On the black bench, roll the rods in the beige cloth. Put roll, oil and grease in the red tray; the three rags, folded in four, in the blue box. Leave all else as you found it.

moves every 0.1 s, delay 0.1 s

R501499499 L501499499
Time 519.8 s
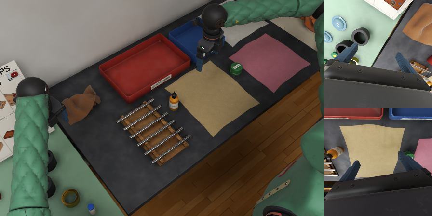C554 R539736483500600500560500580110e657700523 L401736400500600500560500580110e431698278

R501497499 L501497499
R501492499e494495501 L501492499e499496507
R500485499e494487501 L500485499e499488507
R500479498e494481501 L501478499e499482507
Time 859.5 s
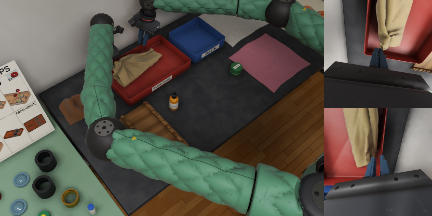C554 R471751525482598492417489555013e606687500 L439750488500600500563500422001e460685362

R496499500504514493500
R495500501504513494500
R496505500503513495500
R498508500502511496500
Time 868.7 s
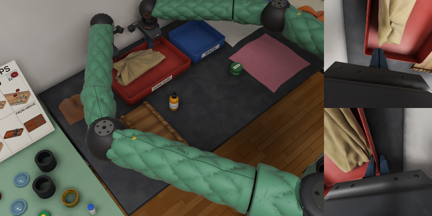C554 R478766535496600504437495578013e602691497 L440750488500600500563500422001e460685362

hold
hold
hold
hold
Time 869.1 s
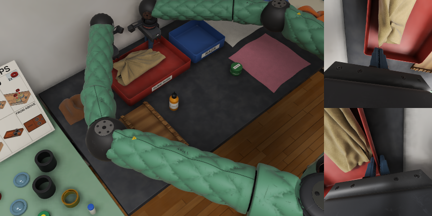C554 R478766535496600504437495578013e602691497 L440750488500600500563500422001e460685362

hold
hold
hold
hold
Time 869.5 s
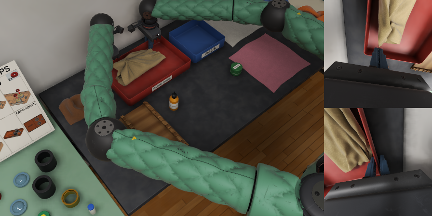C554 R478766535496600504437495578013e602691497 L440750488500600500563500422001e460685362

hold
hold
hold
hold
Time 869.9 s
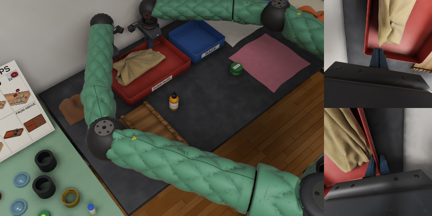C554 R478766535496600504437495578013e602691497 L440750488500600500563500422001e460685362

hold
hold
hold
hold
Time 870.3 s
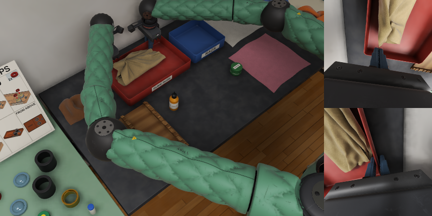C554 R478766535496600504437495578013e602691497 L440750488500600500563500422001e460685362

hold
hold
R502498499
R502496499
